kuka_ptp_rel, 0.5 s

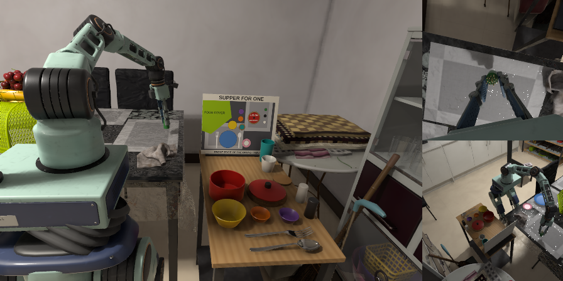R joints -10 69 -44 59 38 60 35, 688 -159 831, 6 -16 -99, -89 -46 2, 28. Torso joints 339. Base. Camera -494 -247 1248, 91 -12 -41, -10 -99 6

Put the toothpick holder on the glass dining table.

PTP_REL {A1 4.06, A2 7.40, A3 2.19, A4 -13.35, A5 -0.55, A6 2.40, A7 0.83}
GRIP(16.0)
